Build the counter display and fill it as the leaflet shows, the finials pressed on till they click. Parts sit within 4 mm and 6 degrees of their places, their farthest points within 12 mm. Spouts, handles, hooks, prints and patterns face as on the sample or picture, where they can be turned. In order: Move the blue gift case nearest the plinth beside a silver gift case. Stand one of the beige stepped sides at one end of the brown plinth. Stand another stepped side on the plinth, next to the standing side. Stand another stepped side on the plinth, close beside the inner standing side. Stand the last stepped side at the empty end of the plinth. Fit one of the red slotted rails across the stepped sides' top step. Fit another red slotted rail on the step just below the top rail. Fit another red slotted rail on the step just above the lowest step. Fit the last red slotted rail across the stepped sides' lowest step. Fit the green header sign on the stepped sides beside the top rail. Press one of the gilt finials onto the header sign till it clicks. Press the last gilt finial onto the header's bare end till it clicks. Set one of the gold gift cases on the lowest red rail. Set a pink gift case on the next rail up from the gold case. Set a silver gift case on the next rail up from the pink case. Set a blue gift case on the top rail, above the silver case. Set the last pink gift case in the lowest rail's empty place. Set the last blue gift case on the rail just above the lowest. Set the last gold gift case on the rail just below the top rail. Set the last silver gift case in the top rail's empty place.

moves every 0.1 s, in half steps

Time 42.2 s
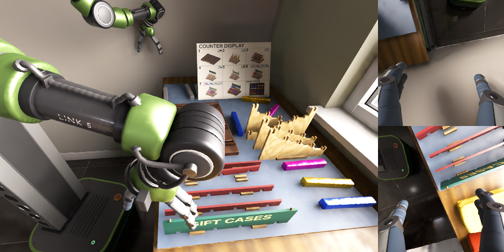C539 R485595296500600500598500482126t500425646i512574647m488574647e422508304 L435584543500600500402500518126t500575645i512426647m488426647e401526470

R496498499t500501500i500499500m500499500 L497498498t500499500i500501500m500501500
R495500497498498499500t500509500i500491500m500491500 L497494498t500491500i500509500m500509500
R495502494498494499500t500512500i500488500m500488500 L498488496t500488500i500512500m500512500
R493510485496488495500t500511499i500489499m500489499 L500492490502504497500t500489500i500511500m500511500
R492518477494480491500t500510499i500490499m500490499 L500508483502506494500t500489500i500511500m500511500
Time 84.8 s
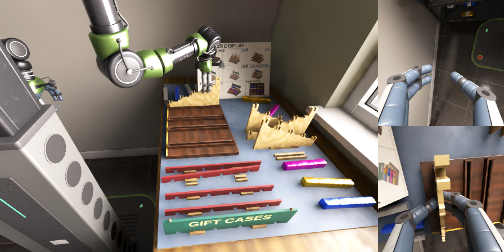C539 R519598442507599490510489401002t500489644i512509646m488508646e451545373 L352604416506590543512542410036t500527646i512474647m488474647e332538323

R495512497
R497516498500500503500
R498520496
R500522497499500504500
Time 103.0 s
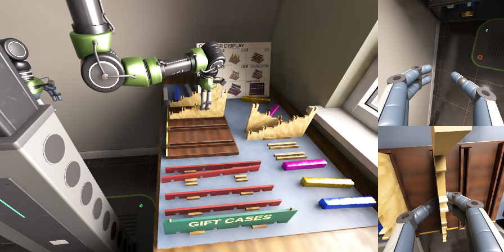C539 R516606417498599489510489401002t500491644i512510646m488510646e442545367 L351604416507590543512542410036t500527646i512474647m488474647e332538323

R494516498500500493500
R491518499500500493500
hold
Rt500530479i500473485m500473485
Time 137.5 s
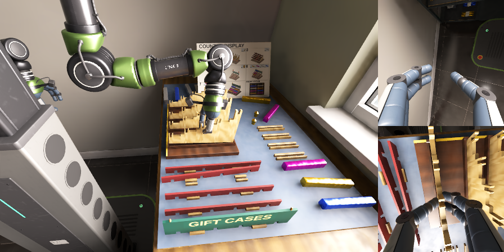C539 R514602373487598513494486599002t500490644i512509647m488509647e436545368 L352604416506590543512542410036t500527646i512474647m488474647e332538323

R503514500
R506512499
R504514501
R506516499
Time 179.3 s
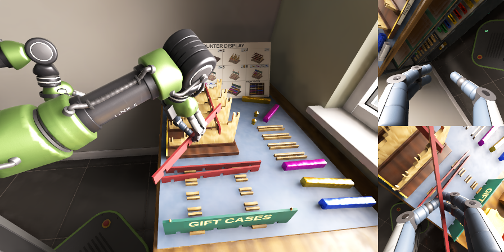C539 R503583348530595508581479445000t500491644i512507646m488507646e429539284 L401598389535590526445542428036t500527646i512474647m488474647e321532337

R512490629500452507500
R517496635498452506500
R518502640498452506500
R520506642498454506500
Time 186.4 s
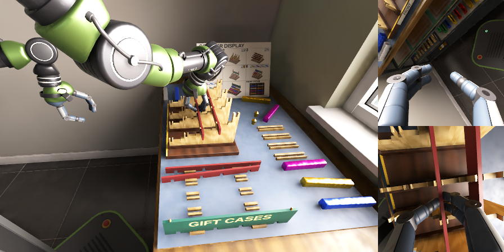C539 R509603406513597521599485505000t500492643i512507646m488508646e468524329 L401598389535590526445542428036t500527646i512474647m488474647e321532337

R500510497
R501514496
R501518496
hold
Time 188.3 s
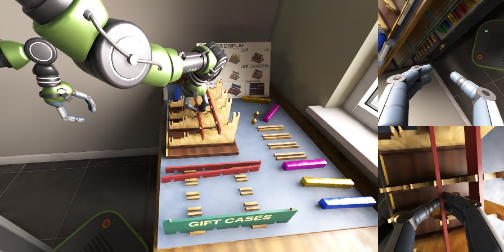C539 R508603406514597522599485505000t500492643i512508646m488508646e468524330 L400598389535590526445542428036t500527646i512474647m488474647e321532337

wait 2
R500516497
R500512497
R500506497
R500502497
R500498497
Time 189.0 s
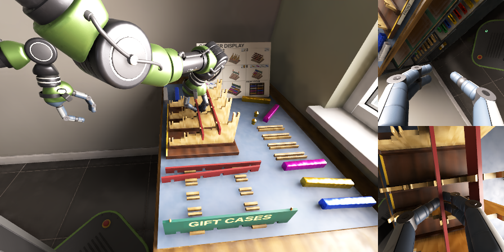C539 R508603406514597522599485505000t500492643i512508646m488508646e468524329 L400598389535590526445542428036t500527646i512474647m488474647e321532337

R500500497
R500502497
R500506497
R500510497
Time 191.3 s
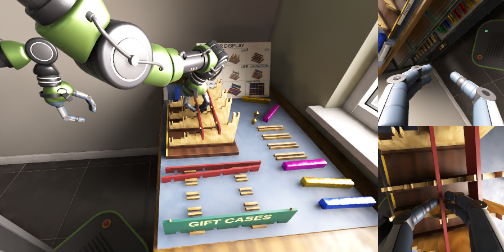C539 R509602406513597521599486505014t500484645i512515647m488515646e468524329 L401598389535590526445542428036t500527646i512474647m488474647e321532337

R504452481500488493500
R507452466500478486500t500499500
R510456451502470480500
R512464442503464478500
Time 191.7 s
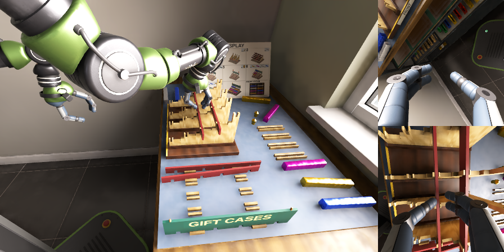C539 R510595402517596523597480514015t500483645i512516647m488515646e465527324 L401598389535590526445542428036t500527646i512474647m488474647e321532337

R512470438505460476500
R509476435506458475500
R506480436506456475500
R505484435507456476500
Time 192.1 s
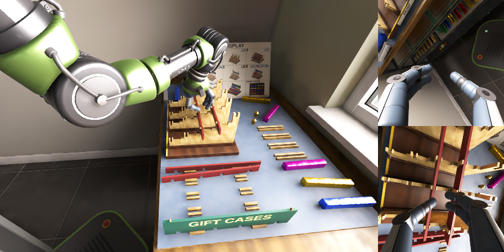C539 R512591391524592532586464537015t500483645i512516647m488515646e459533315 L401598389535590526445542428036t500527646i512474647m488474647e321532337

R503486434508456479500
R503488431509454480500
R501490430508454481500
R503494426507454483500
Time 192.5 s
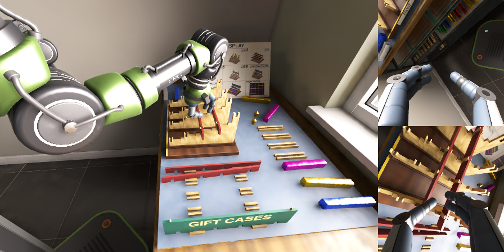C539 R513589381524587543569453555015t500483645i512516647m488515646e452536305 L401598389535590526445542428036t500527646i512474647m488474647e321532337

R503496426505452486500
R506498423505452489500
R507500421503450492500
R508506420500450493500
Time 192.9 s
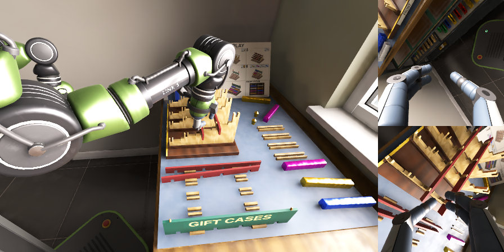C539 R514588368516584551549448570015t500483645i512516647m488515646e448538298 L401598389535590526445542428036t500527646i512474647m488474647e321532337

R508510420497450493500
R510514424495450494500
R511520429492450494500
R511532439490450493500
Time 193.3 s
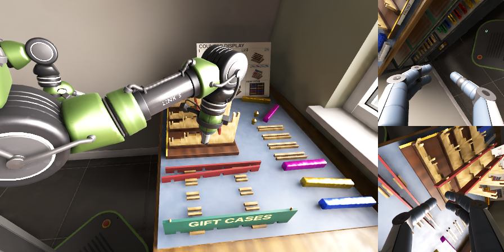C539 R516591358506585552529448581015t500483645i512516647m488515646e446539295 L401598389535590526445542428036t500527646i512474647m488474647e321532337

R510542451489452492500
R511554464490452490500
R511564474491454489500
R508570481491458489500
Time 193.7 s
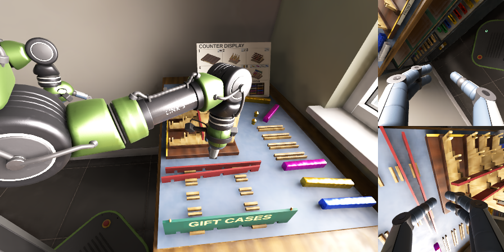C539 R518600351495588548500452588015t500483645i512516647m488515646e447538295 L401598389535590526445542428036t500527646i512474647m488474647e321532337

R508568486493466490500
R504558488495476494500
R502542487
R501526488500494497500
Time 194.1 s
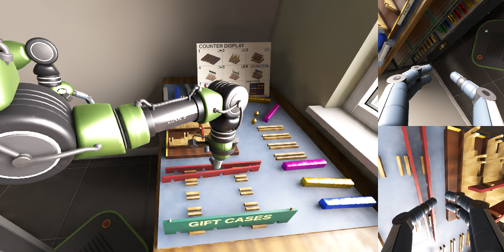C539 R519610349492589544487455588015t500483645i512516647m488515646e448538295 L401598389535590526445542428036t500527646i512474647m488474647e321532337

R500512493500498497500
hold
hold
hold
R500504490
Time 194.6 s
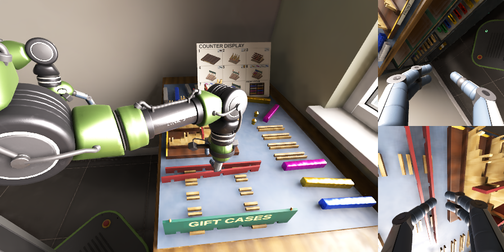C539 R519611348493589544486455588015t500483645i512516647m488515646e448538295 L401598389535590526445542428036t500527646i512474647m488474647e321532337

R501510478
R502522467498500499500
R503534461
R503544465
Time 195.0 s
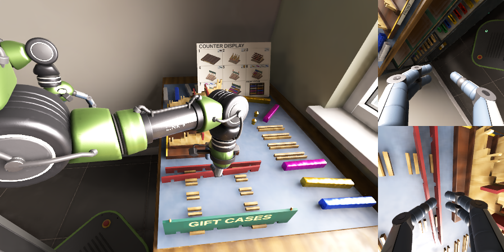C539 R519613345493590544486456588015t500483645i512516647m488515646e447538294 L401598389535590526445542428036t500527646i512474647m488474647e321532337

R503548475
R500544486
R500536493
R500524497
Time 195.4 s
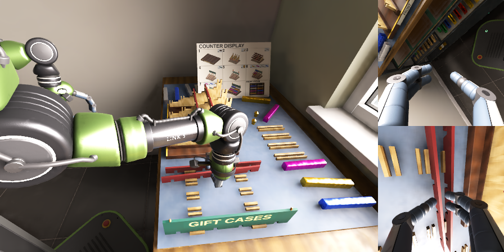C539 R520620341493590544486456589015t500483645i512516647m488515646e448538294 L401598389535590526445542428036t500527646i512474647m488474647e321532337

hold
hold
Rt500504500i500495500m500497500
Rt500505500m500496500
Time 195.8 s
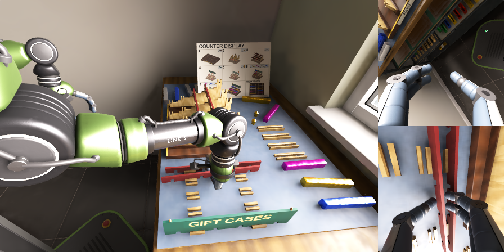C539 R520623341493590543486456589015t500483645i512516647m488515646e449538295 L401598389535590526445542428036t500527646i512474647m488474647e321532337

Ri500494500m500496500
Rt500505500i500494500m500496500
Rt500505500i500494499m500496500
Rt500499500i500499499m500496500
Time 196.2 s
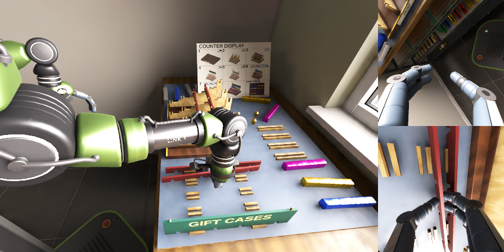C539 R520623341493590543485456589004t500489646i512510647m488511647e449538295 L401598389535590526445542428036t500527646i512474647m488474647e321532337

Rt500501499i500498499m500499500
Rt500514493i500489495m500491496
Rt500527485i500479490m500482491
Rt500534477i500473484m500475485
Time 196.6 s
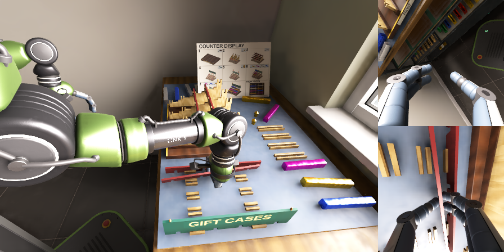C539 R520623341493590543485456589000t500491644i512508646m488509646e449538295 L401598389535590526445542428036t500527646i512474647m488474647e321532337

Rt500532479i500473485
hold
Rm500475486
R498498496
R499498494
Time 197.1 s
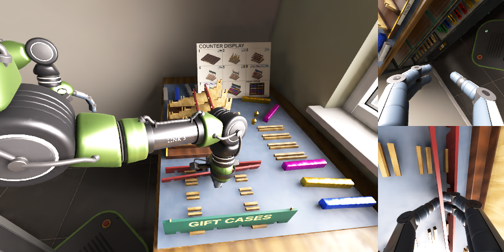C539 R520623341493590543485456589000t500492644i512508646m488508646e449538295 L401598389535590526445542428036t500527646i512474647m488474647e321532337

R499498492
hold
R499498494
R499498494
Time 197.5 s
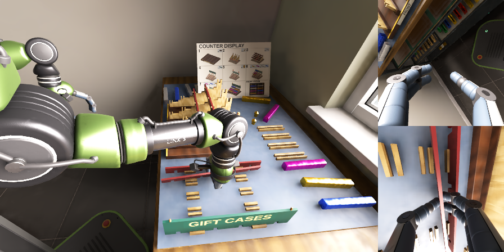C539 R520623340493590543485456589000t500492644i512508646m488508646e448538294 L401598389535590526445542428036t500527646i512474647m488474647e321532337

hold
R498496496
R498488496
R498474496500502500500
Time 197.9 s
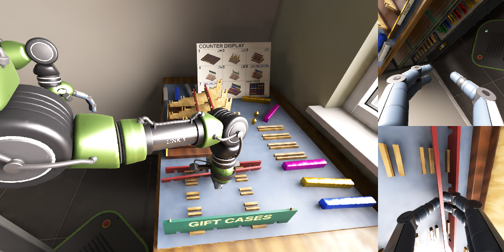C539 R520622340493590543486456589000t500492644i512508646m488508646e448538294 L401598389535590526445542428036t500527646i512474647m488474647e321532337

R493456500500508500500
R484440508500514500500
R471428521502526501500
R462420532503534500500
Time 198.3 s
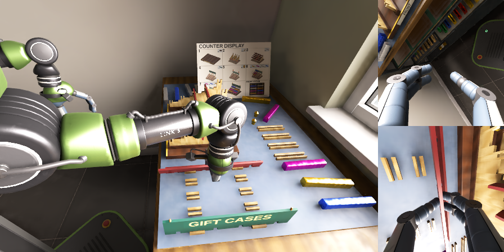C539 R518612341497590544494456590000t500492644i512508646m488508646e444539293 L401598389535590526445542428036t500527646i512474647m488474647e321532337

R454420541504542501500t500530480i500472484m500475485
R452422547504546501500
R452428550506548502500
R453434552507548500500
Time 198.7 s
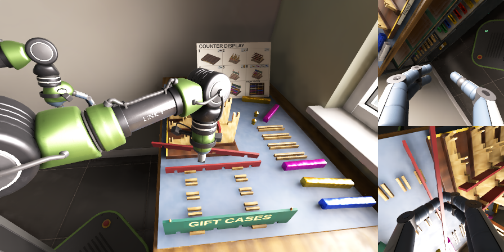C539 R511600349509589545517454587000t500492644i512508646m488508646e439539290 L401598389535590526445542428036t500527646i512474647m488474647e321532337

R456442552507548500500
R458448556508548499500
R459454557507548497500
R463460559507548497500
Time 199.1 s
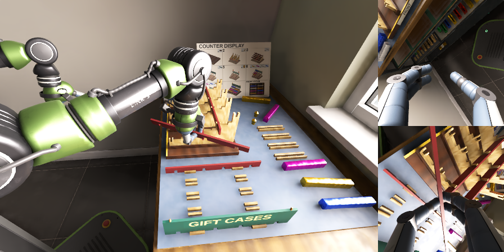C539 R504592358523587544539450578000t500492644i512508646m488508646e436539288 L401598389535590526445542428036t500527646i512474647m488474647e321532337

R466468564507548497500
R468476568506548499500
R472482571504548498500
R475488573503550500500
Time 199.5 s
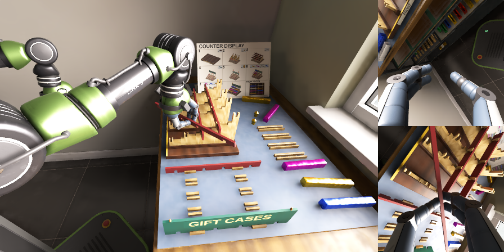C539 R500588368534586539555448565000t500492644i512508646m488508645e438539290 L401598389535590526445542428036t500527646i512474647m488474647e321532337

R477492577500550503500
R480498579498548506500
R484500582496548509500
R486502581494546513500
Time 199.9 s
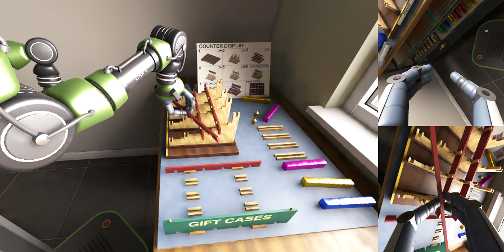C539 R497588382542587526574451546000t500492644i512508646m488508645e443538299 L401598389535590526445542428036t500527646i512474647m488474647e321532337

R490506579491544516500
R492508577491542520500
R495510573491540523500t500530481m500474485
R494510567492538529500
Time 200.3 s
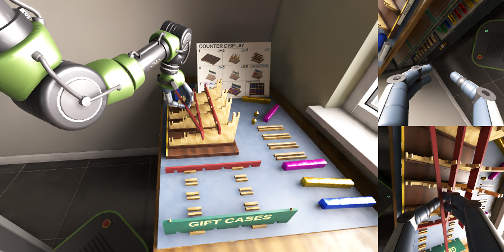C539 R495589393538592513586460531000t500492644i512508646m488508646e450535315 L401598389535590526445542428036t500527646i512474647m488474647e321532337

R495512563492536531500
R497516557494534533500
R498522548496528529500
R497528535497520525500
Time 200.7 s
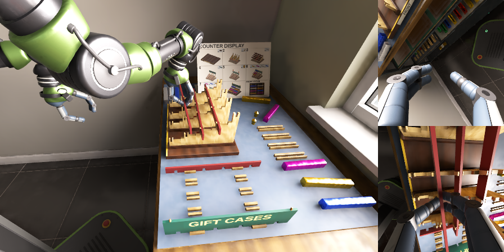C539 R494593404521598502597479513000t500492644i512508646m488508646e458528328 L401598389535590526445542428036t500527646i512474647m488474647e321532337

R498530520500512517500
R499530509
hold
R498510499
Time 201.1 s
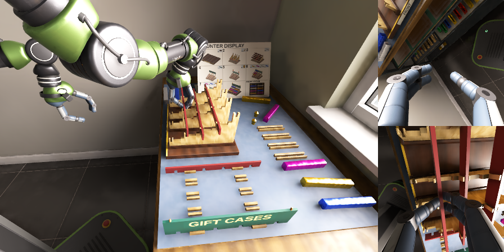C539 R494598406516599502598484509000t500492644i512508646m488508646e461525332 L401598389535590526445542428036t500527646i512474647m488474647e321532337

hold
hold
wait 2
R501500498500502500500
R501506498
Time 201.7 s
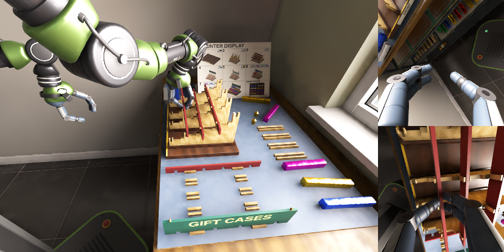C539 R494598406516599502598484509000t500492644i512508646m488508646e461525332 L401598389535590526445542428036t500527646i512474647m488474647e321532337

R501510498500504500500
R501512498
R500514497
R500514497
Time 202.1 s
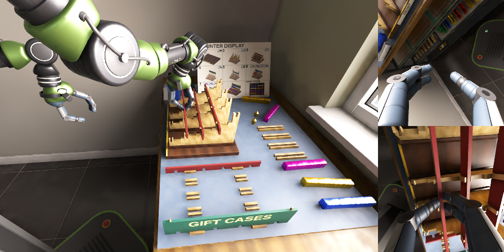C539 R494600406516599501598484508000t500492644i512508646m488508646e461524333 L401598389535590526445542428036t500527646i512474647m488474647e321532337

R500514497t500529482m500474484
R500514497
R500514497
R500514497
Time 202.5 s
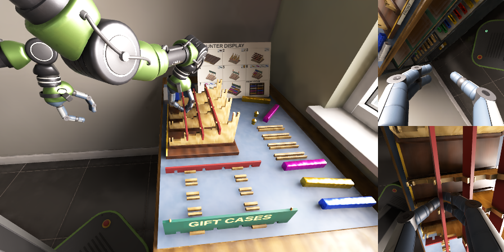C539 R494602406516599501598484507000t500492644i512508646m488508645e462524333 L401598389535590526445542428036t500527646i512474647m488474647e321532337

R500516497
R498516499
R498516499
R498514499
